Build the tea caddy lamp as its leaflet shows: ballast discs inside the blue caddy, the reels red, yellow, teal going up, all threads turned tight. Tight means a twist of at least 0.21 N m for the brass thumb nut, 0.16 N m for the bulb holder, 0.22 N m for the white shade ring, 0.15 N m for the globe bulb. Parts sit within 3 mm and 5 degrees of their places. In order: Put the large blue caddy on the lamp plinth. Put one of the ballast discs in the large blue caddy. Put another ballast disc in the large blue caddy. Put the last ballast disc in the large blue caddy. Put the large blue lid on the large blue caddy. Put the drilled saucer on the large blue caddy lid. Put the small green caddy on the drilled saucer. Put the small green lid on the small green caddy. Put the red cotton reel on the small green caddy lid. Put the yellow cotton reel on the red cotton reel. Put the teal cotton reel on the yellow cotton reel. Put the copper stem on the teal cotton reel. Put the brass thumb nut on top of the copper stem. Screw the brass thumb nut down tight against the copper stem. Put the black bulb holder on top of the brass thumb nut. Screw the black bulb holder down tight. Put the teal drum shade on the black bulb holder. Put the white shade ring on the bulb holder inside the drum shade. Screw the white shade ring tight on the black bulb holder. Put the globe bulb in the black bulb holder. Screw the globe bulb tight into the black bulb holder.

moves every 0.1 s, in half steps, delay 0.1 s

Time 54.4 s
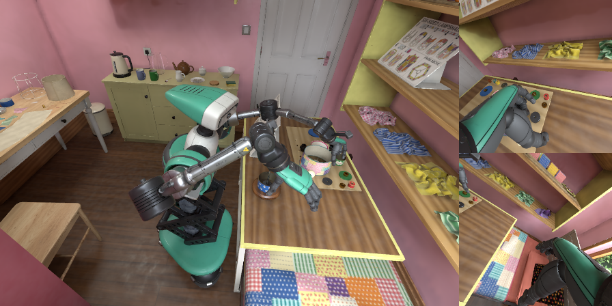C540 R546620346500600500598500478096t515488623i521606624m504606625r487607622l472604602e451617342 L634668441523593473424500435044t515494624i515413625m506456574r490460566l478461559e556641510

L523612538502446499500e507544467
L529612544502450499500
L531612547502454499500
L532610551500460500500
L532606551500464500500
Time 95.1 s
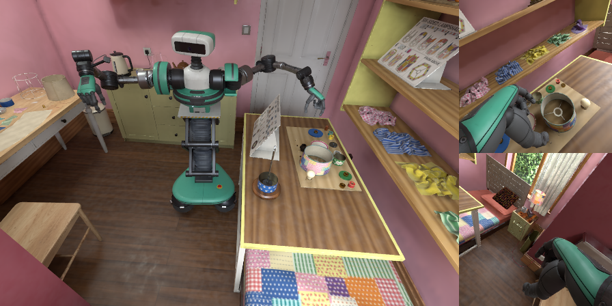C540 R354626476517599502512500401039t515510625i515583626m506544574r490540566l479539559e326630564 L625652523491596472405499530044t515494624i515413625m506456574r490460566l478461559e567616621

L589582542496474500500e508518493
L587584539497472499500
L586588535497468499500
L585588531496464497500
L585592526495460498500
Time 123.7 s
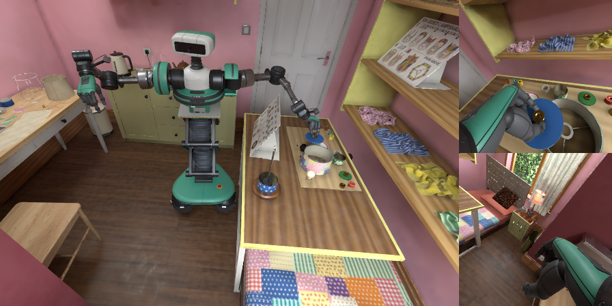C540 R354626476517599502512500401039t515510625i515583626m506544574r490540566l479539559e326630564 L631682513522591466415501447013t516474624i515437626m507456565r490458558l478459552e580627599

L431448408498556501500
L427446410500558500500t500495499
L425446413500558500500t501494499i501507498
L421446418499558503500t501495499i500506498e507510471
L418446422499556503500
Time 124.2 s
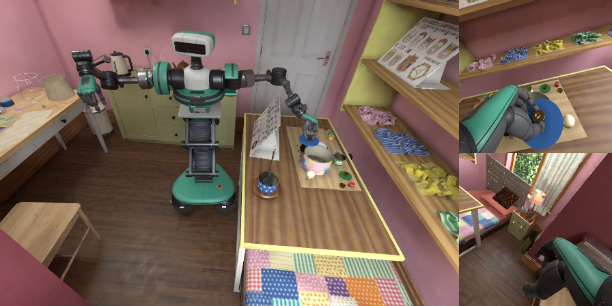C540 R354626476517599502512500401039t515510625i515583626m506544574r490540566l479539559e326630564 L612669489503592460400501493012t516474624i515437626m507455566r490458558l478459553e581627593

L414444426498554501500t501493498i501507498
L408446432500552500500t501492498i501508498m500500499r500499499
L401444440498548501500t500491498i501509498m500500498l500499499
L398446451498544501500t500492498i501508498r500499498
L404454466498536501500t500494499i501507498r500500499
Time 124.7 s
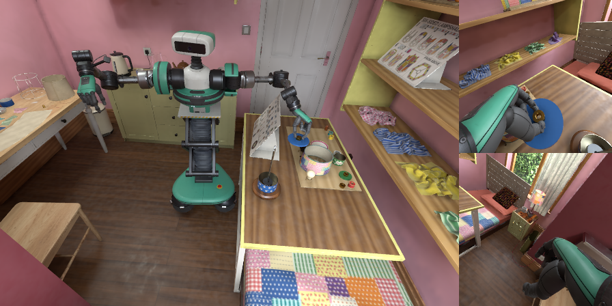C540 R354626476517599502512500401039t515510625i515583626m506544574r490540566l479539559e326630564 L589655471485592463408500538012t516473624i515437625m507455565r490458558l478459553e583628584

L416462476500530500500t501495499i501505498m499500501
L435474486501520502500r500501501l501501501
L450484493501512502500i501505499m500500502r500501502
L472494499500506500500t500495499
Ll500500501
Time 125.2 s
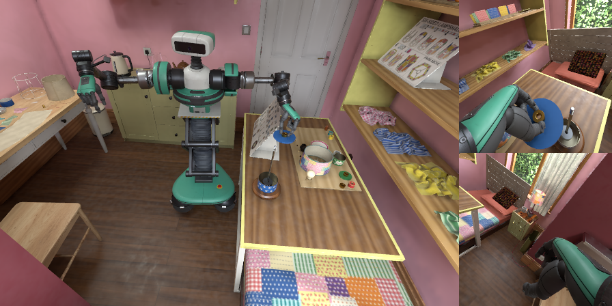C540 R354626476517599502512500401039t515510625i515583626m506544574r490540566l479539559e326630564 L570647466476592467418500558013t516474624i515437625m506455565r490458558l479459553e583627577

hold
hold
hold
L489500481
L476498461
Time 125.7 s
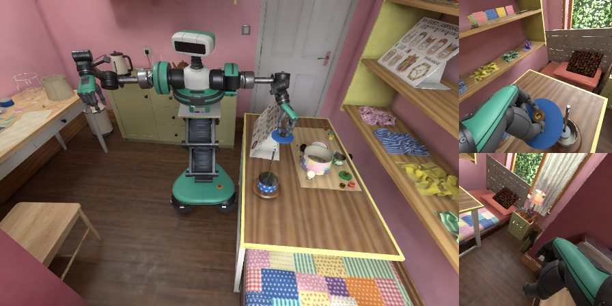C540 R354626476517599502512500401039t515510625i515583626m506544574r490540566l479539559e326630564 L569647466476592467419500559013t516474624i516437626m507456566r490458559l478459554e583627576

L458498436
L450498425
L454502434
L468502454
L486502478498500501500t501494499i501506498
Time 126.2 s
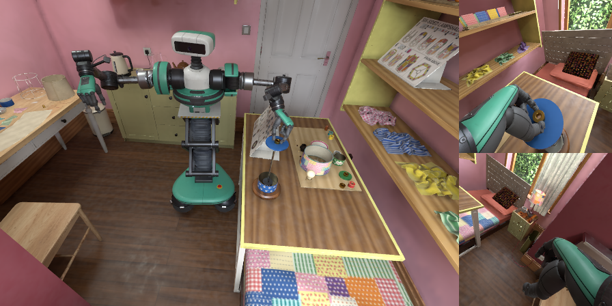C540 R354626476517599502512500401039t515510625i515583626m506544574r490540566l479539559e326630564 L559647450476592468419500559013t516474624i516437626m507455566r490458559l478459554e581626560

Lt501495499i500505499
Lm500500501
hold
hold
L499502498t499496499i501506498
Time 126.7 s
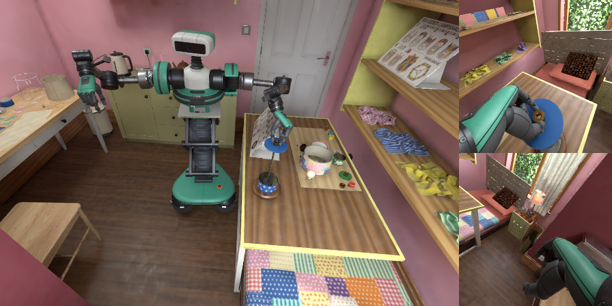C540 R354626476517599502512500401039t515510625i515583626m506544574r490540566l479539559e326630564 L558647449476591467419500559013t516474624i515436626m507456567r490458559l478459554e580626557

L500506500
L500510500
L501510502
L500512500
L500512500
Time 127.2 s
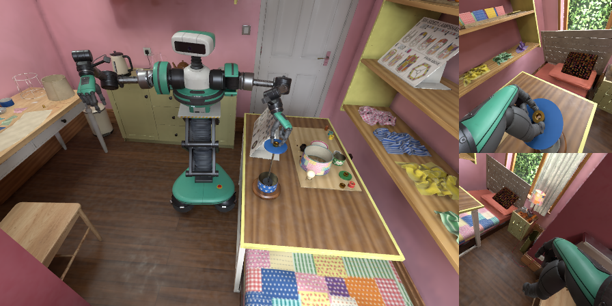C540 R354626476517599502512500401039t515510625i515583626m506544574r490540566l479539559e326630564 L558649449476591467419500559013t515475624i515437625m507456567r490458559l478459554e580627557

L500512500
L501508502
Lt501494499
L500500500
hold
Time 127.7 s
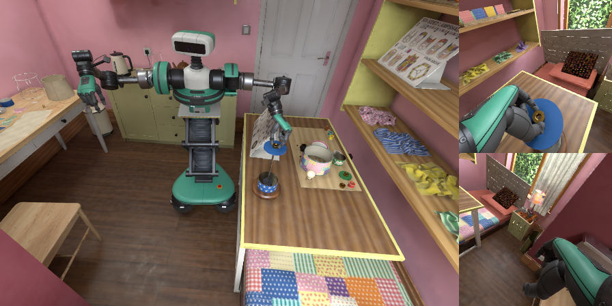C540 R354626476517599502512500401039t515510625i515583626m506544574r490540566l479539559e326630564 L558652449476591467419500559013t515475624i515438625m507456567r490458559l478459554e580627558

hold
L500504500t500495499
L500522500
L501544502
L501564502
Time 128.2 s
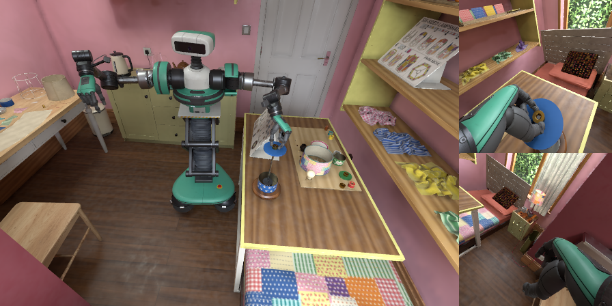C540 R354626476517599502512500401039t515510625i515583626m506544574r490540566l479539559e326630564 L557654448476591467419500559013t515475624i515438625m507456567r490458559l478459554e580627558

L503578501
L503590501
L503596501
L503600501
L503600501t501493499i501506499
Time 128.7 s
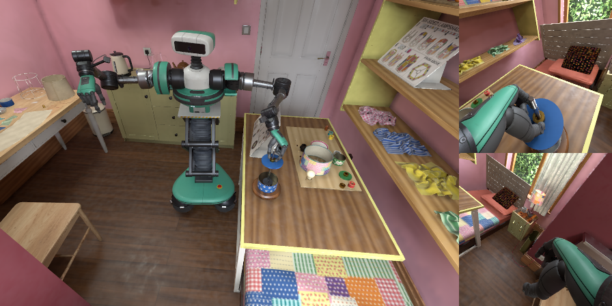C540 R354626476517599502512500401039t515510625i515583626m506544574r490540566l479539559e326630564 L558675448476591467419500559013t515475624i515438625m507456567r490458559l478459554e581631560

L504600503t500492499i501507499m500500499
L504594503t500491498i501508498m500500498r500499499l500500499
L503580501t500489498m500500497r500499498l500499498
L503562501t500488497i501509497
L503540501500502500500t500487497i501510497r500499498
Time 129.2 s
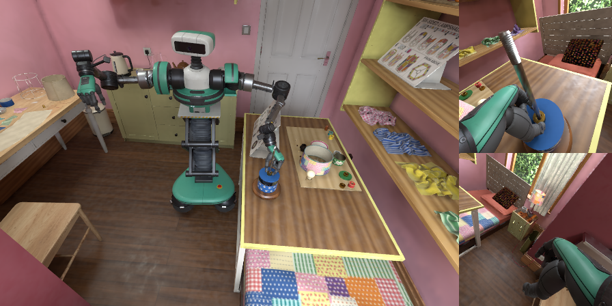C540 R354626476517599502512500401039t515510625i515583626m506544574r490540566l479539559e326630564 L558698448475591467420500559013t516475625i516439625m507455564r490458558l478459552e580635558

L503522501
L503510501m500499499l500500499
hold
hold
hold
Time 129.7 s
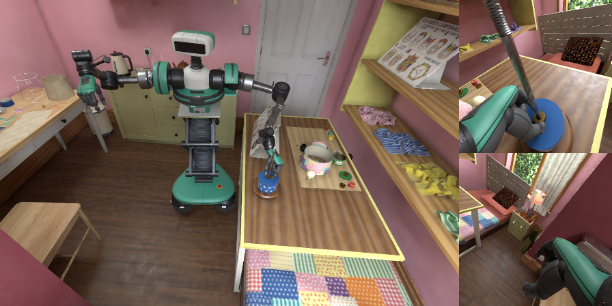C540 R354626476517599502512500401039t515510625i515583626m506544574r490540566l479539559e326630564 L558703449475591468420499560013t516475624i515439625m507455563r490457556l478459551e580637557

hold
L503502501
L503506501
L503508501
L503508501
L503510501
L503508501
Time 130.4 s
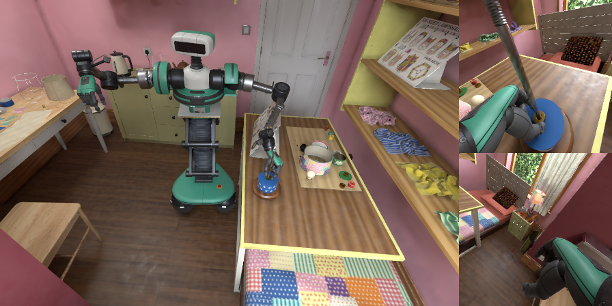C540 R354626476517599502512500401039t515510625i515583626m506544574r490540566l479539559e326630564 L558705449475591467420500560013t516475624i515439625m507455563r490457556l478459551e580637557

hold
L503500501
hold
hold
hold
hold
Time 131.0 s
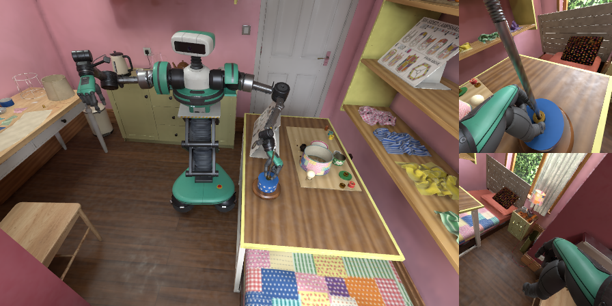C540 R354626476517599502512500401039t515510625i515583626m506544574r490540566l479539559e326630564 L558705449475591467420500560013t516475624i515439625m507455563r490457556l478459551e580638557

hold
Lt500494499i501505499
Lt500499500i500501500
Lt500501500i500499500
Lt500502500i500498500
Li500497500
Lt499502500i499497500
Lt498508500i499487500m500502503r500502503l501501503
Lt498511499i499483499m500501504r500501503
Lt499511499i500482499m499501507r500502507l501502506
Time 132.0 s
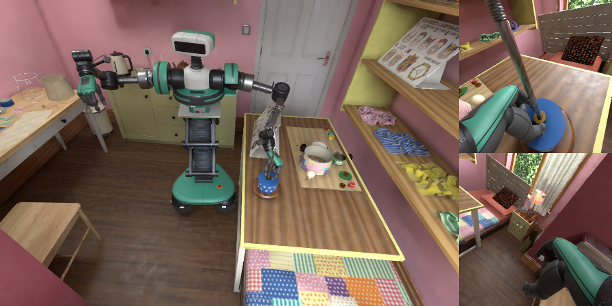C540 R354626476517599502512500401039t515510625i515583626m506544574r490540566l479539559e326630564 L558705449475591468420500560020t516480625i515434625m507455563r490457557l478459551e580638557

Lt499508499i500488499m499501507
Lt500501500i500499500m499500506r500500504l500500503
Lt500497501i500505501m500500504r500500502l500500502
L500498500i500506501r500500502l500500502
Lt500496501i500502501r500501502
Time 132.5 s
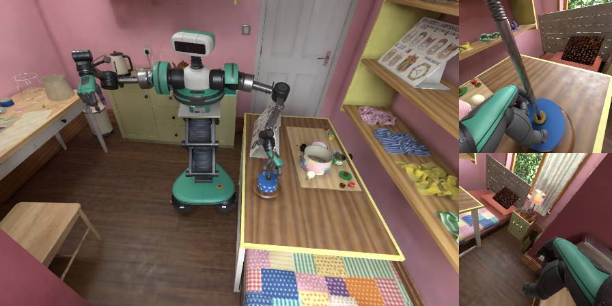C540 R354626476517599502512500401039t515510625i515583626m506544574r490540566l479539559e326630564 L558705449475591468420499560036t515489624i515420625m506456573r490459564l478460557e580638557

Lt500497500i500502500
Lt501493499i501506499m500500499r500500499
Lt501489498i501511498m500500497r500500497l501500497
Lt501488498i501512498
Lt499502501i499495501m500500502r500500502l500500501
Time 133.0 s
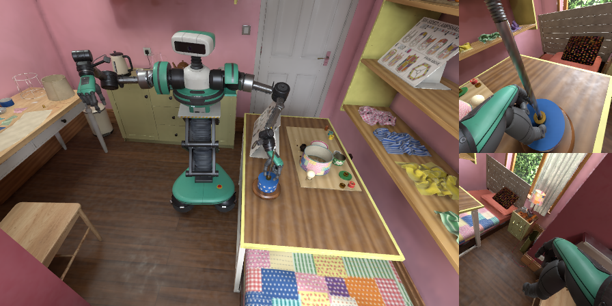C540 R354626476517599502512500401039t515510625i515583626m506544574r490540566l479539559e326630564 L558705449475591468420500560020t516479624i516430624m506456572r490460564l479461558e580638557

Lt499506501m500500502r500500502l500500502
L507494508t499508501m500500502
L517488523500498500500t500503500m500500501r500500501l500500501
L533478539500494500500
L546466550500490500500
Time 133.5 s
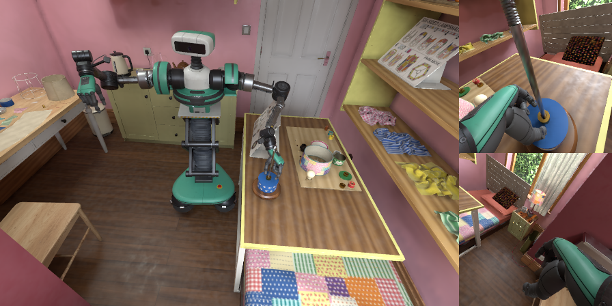C540 R354626476517599502512500401039t515510625i515583626m506544574r490540566l479539559e326630564 L560704451476591467419500559029t515484624i515423625m506457574r490460566l479461559e580637559

L558450551499480498500
L563436543499470498500
L562428530500460500500
L557424517500454500500
L547430506500454500500
